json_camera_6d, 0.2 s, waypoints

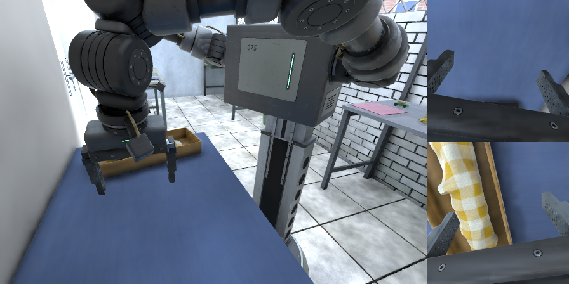R -228 -40 711, 10 85 52, 49 41 -77, 110. L -138 71 389, -6 81 58, -95 12 -28, 110. Base. Camera 439, 2 -89 -45
{"right": {"position": [-0.228, -0.040, 0.711], "rotation": [0.864, -0.331, 0.379, 0.493, 0.407, -0.769], "gripper": 0.110}, "left": {"position": [-0.138, 0.071, 0.389], "rotation": [0.296, 0.571, -0.766, -0.953, 0.123, -0.277], "gripper": 0.110}, "base": [0.000, 0.000, 0.000]}

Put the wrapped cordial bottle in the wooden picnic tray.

{"done": true}
